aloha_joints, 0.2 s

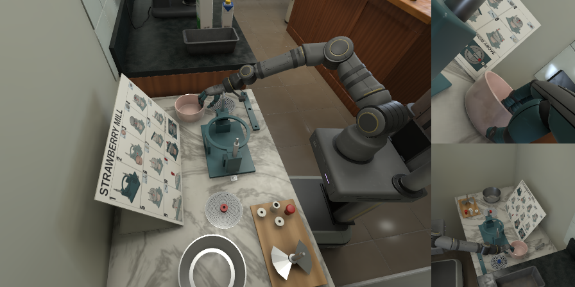R joints 70 66 58 83 7 10 -71, 627 -210 42, 40 8 -91, 90 15 41, 18, tips 13 25 105, 18 55 105, 4 55 105. Torso joints 454. Base. Camera 600 461 666, -2 -60 -80, -100 0 3
[1.221, 1.144, 1.018, 1.456, 0.125, 0.179, -1.233, 0.22, 0.013, 0.025, 0.105, 0.018, 0.055, 0.105, 0.004, 0.055, 0.105, 0.454, 0.000, 0.000, 0.000]

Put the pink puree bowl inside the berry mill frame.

[1.218, 1.149, 1.017, 1.455, 0.124, 0.175, -1.234, 0.02, 0.015, 0.039, 0.099, 0.017, 0.046, 0.102, 0.004, 0.051, 0.103, 0.454, 0.000, 0.000, 0.000]
